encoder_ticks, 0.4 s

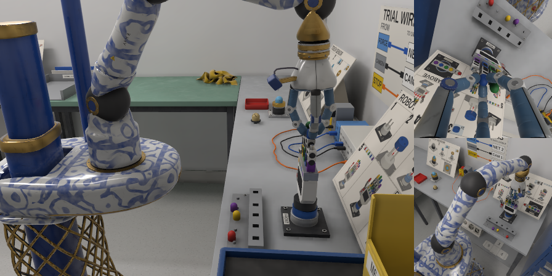R joints 32 28 16 79 -6 72 -103, 545 -179 1040, 5 1 -100, 6 100 1, 14, tips 0 -15 146, 14 8 147, -13 7 147. Torso joints 500. Base. Camera 378 -903 1311, -7 93 -37, 100 6 -4
2407,2362,2226,2945,1977,2868,882,14,0,-15,146,14,8,147,-13,7,147,500,0,0,2048

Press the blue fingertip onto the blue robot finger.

2408,2359,2226,2943,1977,2872,881,20,0,-19,146,17,9,146,-17,9,146,500,0,0,2048
